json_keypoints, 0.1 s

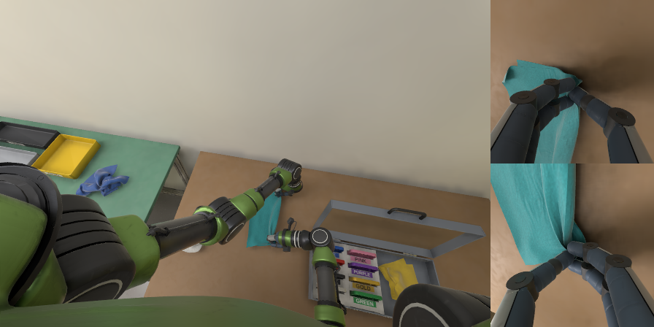R 291 -73 867, 2 37 -93, -2 -93 -37, 0, tips 0 -6 145, 12 3 147, -12 0 146. L 520 -79 866, 1 31 -95, -3 -95 -31, 0, tips 0 5 146, 12 -5 146, -12 -4 147. Base. Camera 101 12 1775, 52 10 -85, 19 -98 0
{"right": {"points": [288.7, -117.2, 979.0, 290.8, -64.1, 870.9, 290.4, -82.7, 863.6], "thumb": [0.0, -6.4, 144.8], "index": [11.5, 3.1, 146.6], "middle": [-11.5, 0.4, 146.2]}, "left": {"points": [518.8, -116.2, 980.0, 519.8, -88.9, 862.7, 520.3, -69.9, 868.9], "thumb": [0.0, 5.1, 145.7], "index": [11.5, -5.2, 146.4], "middle": [-11.5, -4.0, 146.6]}, "base": [0.0, 0.0, 0.000]}

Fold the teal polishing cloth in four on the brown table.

{"right": {"points": [288.5, -123.6, 979.2, 290.1, -72.8, 870.1, 289.6, -91.8, 863.1], "thumb": [0.0, 20.9, 127.3], "index": [11.5, -19.4, 133.7], "middle": [-11.5, -21.4, 133.1]}, "left": {"points": [518.8, -122.6, 980.3, 519.8, -95.3, 863.0, 520.3, -76.3, 869.1], "thumb": [0.0, -24.9, 125.8], "index": [11.5, 17.2, 134.0], "middle": [-11.5, 19.2, 133.3]}, "base": [-0.1, 0.0, 0.000]}
